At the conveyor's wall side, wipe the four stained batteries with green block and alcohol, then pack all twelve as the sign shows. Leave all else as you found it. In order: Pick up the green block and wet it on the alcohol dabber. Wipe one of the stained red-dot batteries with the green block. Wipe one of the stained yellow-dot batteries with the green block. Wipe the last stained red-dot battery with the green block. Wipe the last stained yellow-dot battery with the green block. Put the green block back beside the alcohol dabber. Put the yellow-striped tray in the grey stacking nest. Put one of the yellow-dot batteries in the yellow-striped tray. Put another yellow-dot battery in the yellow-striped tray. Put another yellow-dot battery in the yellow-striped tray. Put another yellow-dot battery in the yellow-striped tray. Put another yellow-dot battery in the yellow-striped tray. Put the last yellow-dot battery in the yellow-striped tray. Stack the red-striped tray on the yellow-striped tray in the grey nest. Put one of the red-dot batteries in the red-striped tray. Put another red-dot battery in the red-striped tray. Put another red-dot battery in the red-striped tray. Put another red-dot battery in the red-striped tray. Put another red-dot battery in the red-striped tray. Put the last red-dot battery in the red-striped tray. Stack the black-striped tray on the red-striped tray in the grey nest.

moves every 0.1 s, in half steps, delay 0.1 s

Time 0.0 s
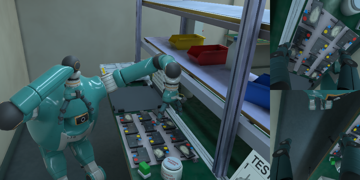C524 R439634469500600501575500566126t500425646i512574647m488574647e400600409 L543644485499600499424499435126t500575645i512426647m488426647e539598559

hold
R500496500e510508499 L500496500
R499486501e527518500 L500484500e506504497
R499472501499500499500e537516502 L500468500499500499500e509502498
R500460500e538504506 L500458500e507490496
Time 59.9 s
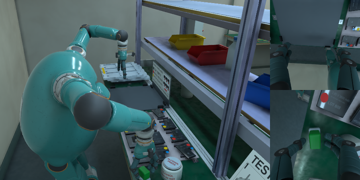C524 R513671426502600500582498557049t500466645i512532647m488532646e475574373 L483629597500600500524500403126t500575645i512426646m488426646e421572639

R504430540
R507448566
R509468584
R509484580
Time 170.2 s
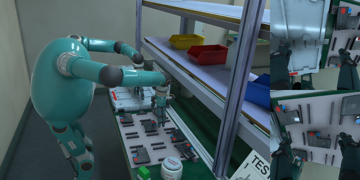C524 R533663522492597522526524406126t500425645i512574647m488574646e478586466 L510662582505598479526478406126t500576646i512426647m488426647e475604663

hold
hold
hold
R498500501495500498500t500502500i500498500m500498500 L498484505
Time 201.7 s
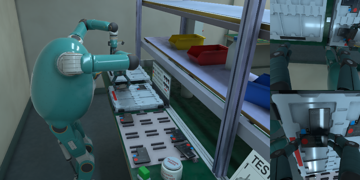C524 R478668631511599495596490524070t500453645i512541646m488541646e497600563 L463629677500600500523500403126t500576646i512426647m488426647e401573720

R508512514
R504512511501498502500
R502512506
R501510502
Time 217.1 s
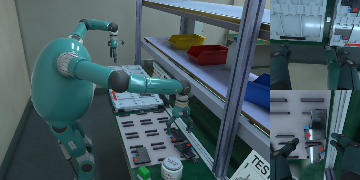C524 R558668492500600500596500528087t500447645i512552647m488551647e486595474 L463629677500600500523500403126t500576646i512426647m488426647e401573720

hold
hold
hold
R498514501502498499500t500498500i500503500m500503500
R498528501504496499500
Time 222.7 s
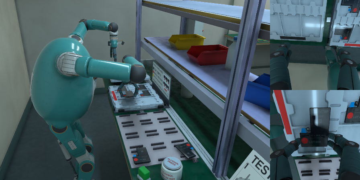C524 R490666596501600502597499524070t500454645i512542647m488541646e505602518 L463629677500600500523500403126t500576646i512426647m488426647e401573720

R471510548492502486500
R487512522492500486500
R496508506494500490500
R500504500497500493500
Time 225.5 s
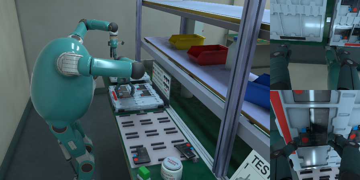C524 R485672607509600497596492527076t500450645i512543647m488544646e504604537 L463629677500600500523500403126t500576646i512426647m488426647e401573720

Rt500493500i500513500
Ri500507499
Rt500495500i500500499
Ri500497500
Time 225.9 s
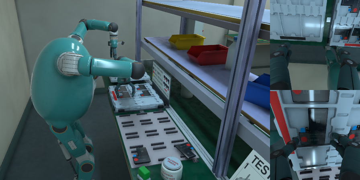C524 R486672607509600497596492526088t500447646i512554647m488550646e504604537 L463629677500600500523500403126t500576646i512426647m488426647e401573720

R497500499
R497488499500500506500
R502474493502502512500
R516468468504518511500t500496499
R533470440505538509500t500502500
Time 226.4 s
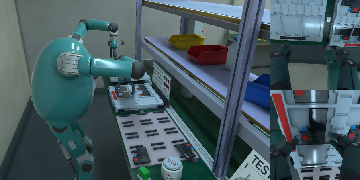C524 R486669606505600498597496526090t500444646i512552647m488551646e505603535 L463629677500600500523500403126t500576646i512426647m488426647e401573720

R552482412505558507500t500504500
R562494393503570503500t500505500
R564500383500574500500e481484379
R564498383500576500500
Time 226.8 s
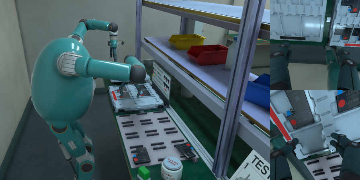C524 R496665589500600501599500487088t500446645i512552647m488551646e504602514 L463629677500600500523500403126t500576646i512426647m488426647e401573720

R565498385500576500500
R565500385500574500500
R567500384500574500500
R567500384498574501500
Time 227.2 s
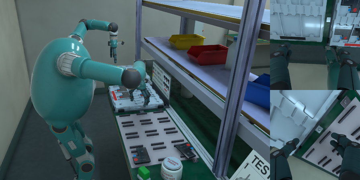C524 R510665564500600501577501436086t500448645i512552647m488551646e497598490 L463629677500600500523500403126t500576646i512426647m488426647e401573720

R566498382497576499500
R565500385499576498500e457476444
R565498385500574500500e461476453
R567498384500574500500
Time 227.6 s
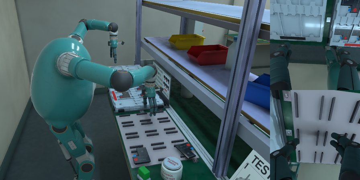C524 R525665539500600500530500405086t500448645i512552647m488551646e487594475 L463629677500600500523500403126t500576646i512426647m488426647e401573720

R567500384499574498500
R567500384499574498500
R567498384499574498500
R565498385499576498500
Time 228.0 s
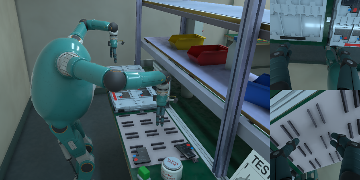C524 R539665514500600500475500403086t500448645i512552647m488551646e481592468 L463629677500600500523500403126t500576646i512426647m488426647e401573720

R565498385499576498500
R566500387500574500500e517508517
R561500395500568500500e525510527
R553500409499558498500
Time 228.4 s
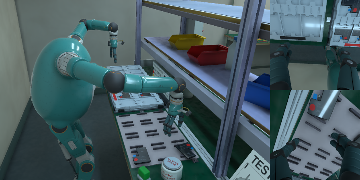C524 R554665489499600501427500432086t500448645i512552647m488551646e482593469 L463629677500600500523500403126t500576646i512426647m488426647e401573720

R537510439499538498500
R519524471497518499500
R507518491497506499500
hold
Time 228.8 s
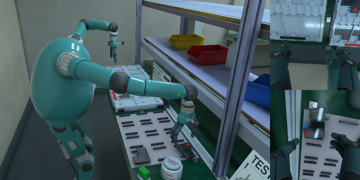C524 R561668476499600501410500457086t500448645i512552647m488551646e487597475 L463629677500600500523500403126t500576646i512426647m488426647e401573720

hold
hold
hold
R502516499498496501500
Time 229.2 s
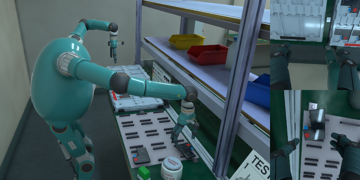C524 R562668475500600500410500457086t500448645i512552647m488551646e487598475 L463629677500600500523500403126t500576646i512426647m488426647e401573720

R504528500497494503500
R504534500497494503500
R504530500498496501500
R500528500
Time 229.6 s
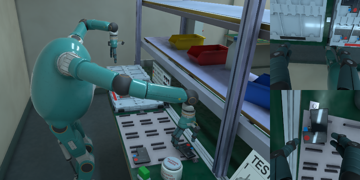C524 R562674475498600498411498454086t500448645i512552647m488551646e489600478 L463629677500600500523500403126t500576646i512426647m488426647e401573720

R500524500
R499514498
hold
hold
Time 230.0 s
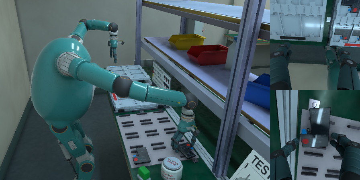C524 R562678475498600498411498454086t500448645i512552647m488551646e490603479 L463629677500600500523500403126t500576646i512426647m488426647e401573720

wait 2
Rt500504500i500495500m500494500
hold
Ri500495500
Rt500503500i500495500m500495500
Ri500495500m500495500
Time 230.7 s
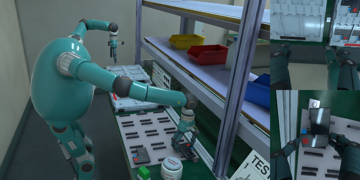C524 R562678475498600498411498454078t500451645i512547647m488546646e490603479 L463629677500600500523500403126t500576646i512426647m488426647e401573720

Rt500503500i500495500m500495500
Rt500503500i500495500m500495500
Rt500499500i500495500m500500501
Rt500502500i500499500m500499500
Rt500506500i500497500m500496500
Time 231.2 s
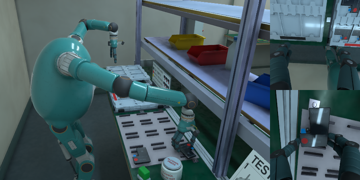C524 R562678475499600498411498454073t500452645i512542647m488542647e490603479 L463629677500600500523500403126t500576646i512426647m488426647e401573720

Rt500511500i500495499m500493499
Ri500494499
Rt500510499i500492499m500492499
Rt500510500
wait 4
R500492500
R500476500
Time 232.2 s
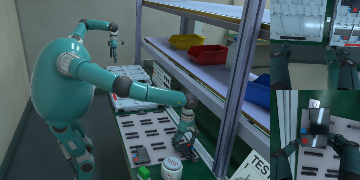C524 R562678475499600498411498454070t500454646i512542646m488541646e490603479 L463629677500600500523500403126t500576646i512426647m488426647e401573720

R501458502
R499448503
R494452517500488500500
R485464540500468500500
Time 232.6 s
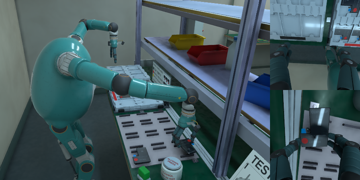C524 R562670475499600498411498454070t500454646i512542646m488541646e489599477 L463629677500600500523500403126t500576646i512426647m488426647e401573720

R478482571501446502500e487476482
R470494595499428503500
R467500609498418501500
R465500614500416500500
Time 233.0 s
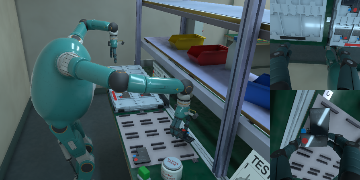C524 R558665489499600497434497425070t500454646i512542646m488541646e486594473 L463629677500600500523500403126t500576646i512426647m488426647e401573720

R463500617501414502500
R463500617501414502500
R465502616501414502500e520500524
R465502616501414502500
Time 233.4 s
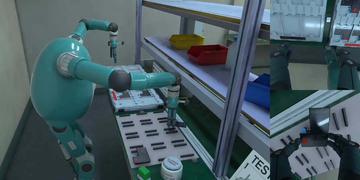C524 R550665514501600497492497400070t500454646i512542646m488541646e487595475 L463629677500600500523500403126t500576646i512426647m488426647e401573720

R465500616500414500500
R465500616500414500500
R465500616501414502500
R465500616501414502500e533506558
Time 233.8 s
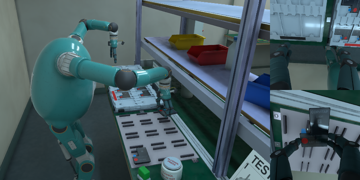C524 R542665539502600498554497416070t500454646i512542646m488541646e493596483 L463629677500600500523500403126t500576646i512426647m488426647e401573720

R465500616500412500500
R465500614500414500500
R465502614501414502500
R466500614500414500500
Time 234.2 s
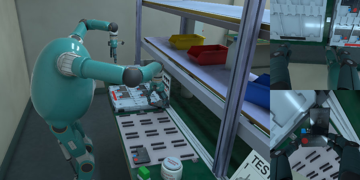C524 R534665564502600500594498465070t500454646i512542646m488541646e500598496 L463629677500600500523500403126t500576646i512426647m488426647e401573720

R470504599497426497500e519502578
R478508571493448492500
R489510538491472488500
R494512513491488488500
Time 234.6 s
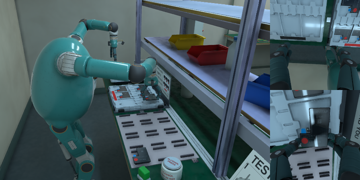C524 R528666585505600499598495518070t500454646i512542646m488541646e504599513 L463629678500600500523500403126t500576646i512426647m488426647e401573720

R499506503495498491500
hold
hold
R500500500500500500500
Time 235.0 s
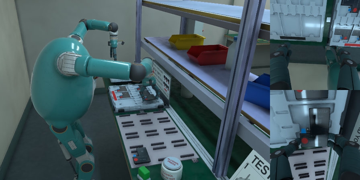C524 R527668586511599495597490523070t500454646i512542646m488541646e505599516 L463629677500600500523500403126t500576646i512426647m488426647e401573720

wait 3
R501506504501498502500
R505512509501496504500
R504516511503494503500
R504516509
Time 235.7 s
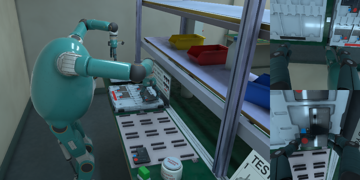C524 R528670587510599496596492525070t500454646i512542646m488541646e505600517 L463629677500600500523500403126t500576646i512426647m488426647e401573720

R501516504
R500514500
R499508503
hold
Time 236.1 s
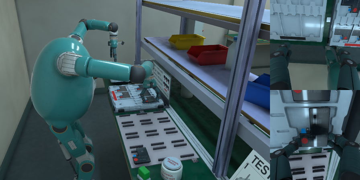C524 R528672588510599497596492526070t500454646i512542646m488541646e505602518 L463629677500600500523500403126t500576646i512426647m488426647e401573720

hold
hold
R501502502500500500500t500507500i500495500m500494500
Rt500503500i500498500m500498500
R500502500t500499500i500501500m500501500
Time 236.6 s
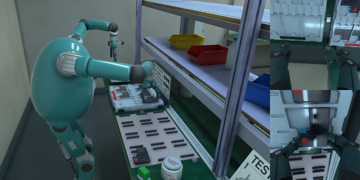C524 R528672589509600497596492526071t500453646i512542646m488541647e505602518 L463629677500600500523500403126t500576646i512426647m488426647e401573720

Rt500498500i500503500m500502500
Rt500497500i500504500m500504500
Rt500496500i500505500m500505500
Rt500493500i500511500m500508500
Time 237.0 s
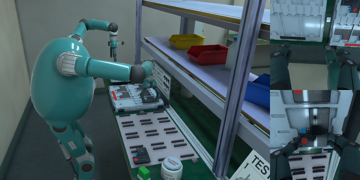C524 R528672589509600497596492526075t500451645i512542646m488544647e505602518 L463629677500600500523500403126t500576646i512426647m488426647e401573720

Rt500493500i500512500
Rt500493500i500514500
Ri500515500
Rt500494499i500504500
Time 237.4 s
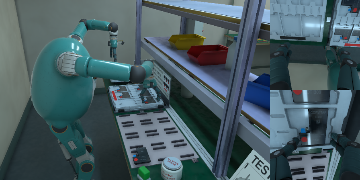C524 R528672589509600497596492526087t500447646i512553647m488550647e505602518 L463629677500600500523500403126t500576646i512426647m488426647e401573720

Ri500497500
hold
hold
R497500499t500494499i500498500
R497490499502500506500
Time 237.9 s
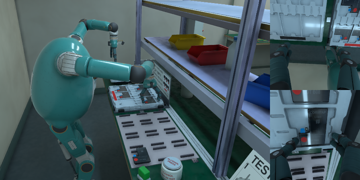C524 R528672589509600497596492526088t500446645i512552646m488551647e505602518 L463629677500600500523500403126t500576646i512426647m488426647e401573720

R497476493504500511500t500494500
R495466464505500513500t500495500
R491468431504500511500t500501500
R487482398t500506500
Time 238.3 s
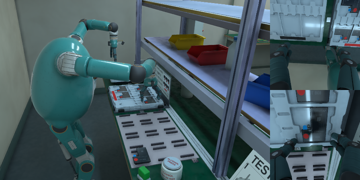C524 R528668586503600499596497526093t500441645i512551646m488551647e504601514 L463629678500600500523500403126t500576646i512426647m488426647e401573720

R483494378501502502500e468478388
R480502369t500505500
R479502367
R481500368501502502500
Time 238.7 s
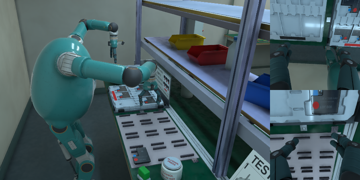C524 R525666561501600500597499525087t500446645i512551646m488551647e497597491 L463629677500600500523500403126t500576646i512426647m488426647e401573720

R481500368499504503500
R481500368
R482500370t500500501
R482500370500502500500
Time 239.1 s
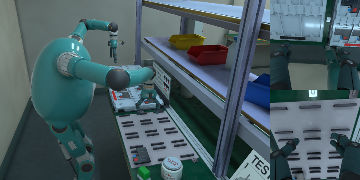C524 R521666533500600500597500524086t500448645i512551646m488551647e482591469 L463629677500600500523500403126t500576646i512426647m488426647e401573720

R483498367
R481500368500502500500
R481500368
R481500368498502501500
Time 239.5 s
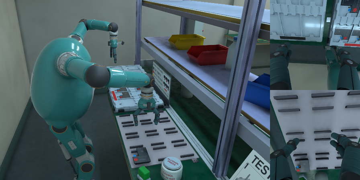C524 R517666504500600501597500523086t500448646i512551646m488551647e463582457 L463629677500600500523500403126t500576646i512426647m488426647e401573720

R483498367498504501500
R483500367
R482500370500502500500
R484500380
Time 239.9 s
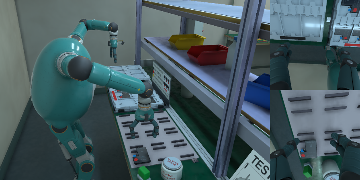C524 R514666475500600500598500520086t500448646i512551646m488551647e450573453 L463629677500600500523500403126t500576646i512426647m488426647e401573720

R486500396
R491510431
R495520464
R499516487
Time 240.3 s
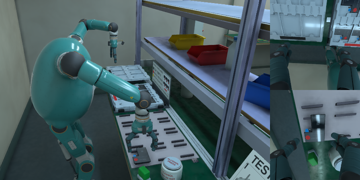C524 R511667454500600500598500520086t500448646i512551646m488551647e445570452 L463629677500600500523500403126t500576646i512426647m488426647e401573720

R499506498500502500500
hold
hold
hold
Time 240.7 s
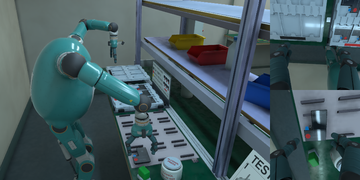C524 R510669452500600501598500519086t500448646i512551646m488551647e446570452 L463629677500600500523500403126t500576646i512426647m488426647e401573720

hold
hold
hold
R503500501
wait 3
R499512498499498498500
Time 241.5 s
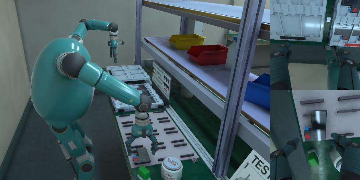C524 R511669452500600500598500519086t500448646i512551646m488551647e446570452 L463629677500600500523500403126t500576646i512426647m488426647e401573720

R501526497
R501532497501498497500
R504530499
R502526499
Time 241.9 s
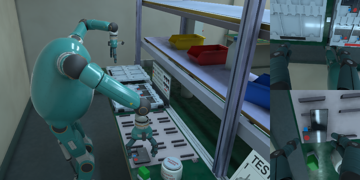C524 R511673452501600501598498520086t500448646i512551646m488551647e447572452 L463629677500600500523500403126t500576646i512426647m488426647e401573720

R500522500
R499512498
R500504500
hold
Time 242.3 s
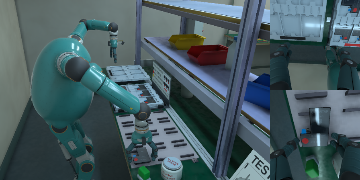C524 R511678452502600501598498521086t500448646i512551646m488551647e449574452 L463629677500600500523500403126t500576646i512426647m488426647e401573720

hold
R500500500
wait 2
R497500499t500505500i500495500m500495500
hold
Ri500495500m500495500
Ri500495500m500495500
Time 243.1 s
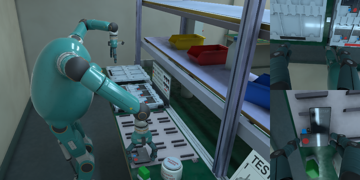C524 R511678452502600501598498521080t500451646i512548646m488548647e449574452 L463629677500600500523500403126t500576646i512426647m488426647e401573720

Rt500501500i500495500m500495500
Rt500502500i500495500m500495500
Rt500503500i500495500m500495500
R500498500t500499500i500495500m500499500
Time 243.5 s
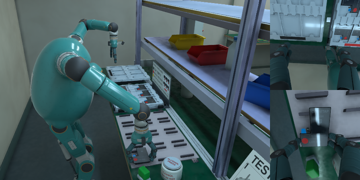C524 R511678452502600501598498521073t500452646i512543646m488543647e449574452 L463629677500600500523500403126t500576646i512426647m488426647e401573720

R500484500t500502500i500498500m500498500
R500466500t500506500i500496500m500496500
R499454503t500511500i500495500m500493500
R498450511
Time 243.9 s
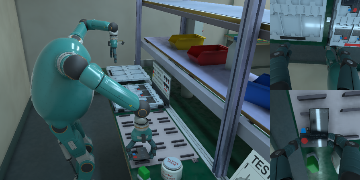C524 R511673452502600501598498521072t500453646i512542647m488541647e447572452 L463629677500600500523500403126t500576646i512426647m488426647e401573720

R494460534t500510499i500493499m500492499
R489476562i500492499
R487490589
R485498606
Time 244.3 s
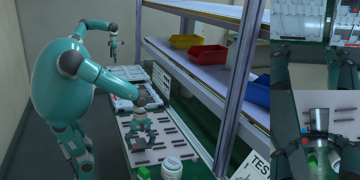C524 R509666461502600501598498521070t500454646i512542647m488541646e444568452 L463629677500600500523500403126t500576646i512426647m488426647e401573720

R482500616501498502500
R483500618
R483502618
R482502616
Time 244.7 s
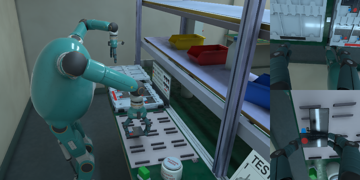C524 R505665486502600500598498522070t500454645i512542646m488541646e446569453 L463629677500600500523500403126t500576646i512426647m488426647e401573720

R483500618
R483500618e561536515
R482502616500498500500e573538523
R484500620
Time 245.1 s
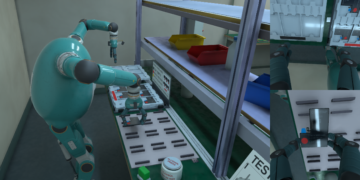C524 R502666511502600500598498522070t500454645i512542646m488541646e456577454 L463629677500600500523500403126t500576646i512426647m488426647e401573720

R481502619
R485498617
R484500615
R482500616503498501500
